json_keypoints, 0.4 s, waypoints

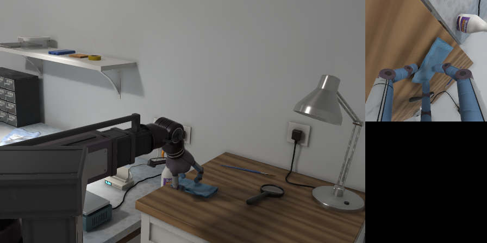R 501 -491 205, 41 -36 -84, 62 -56 54, 42, tips 0 -29 147, 25 14 146, -25 14 146. Camera -636 -247 757, 94 -18 -29, -17 -98 6
{"arm": {"points": [451.5, -448.0, 305.2, 481.3, -473.8, 187.7, 520.0, -508.4, 221.4], "thumb": [0.0, -28.8, 146.9], "index": [25.0, 14.3, 146.4], "middle": [-25.3, 14.2, 146.5]}}

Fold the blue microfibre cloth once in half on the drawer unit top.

{"arm": {"points": [488.3, -480.6, 305.0, 517.8, -506.7, 187.5, 556.5, -541.2, 221.1], "thumb": [0.0, -29.0, 147.3], "index": [25.8, 14.9, 146.5], "middle": [-25.8, 14.8, 146.4]}}
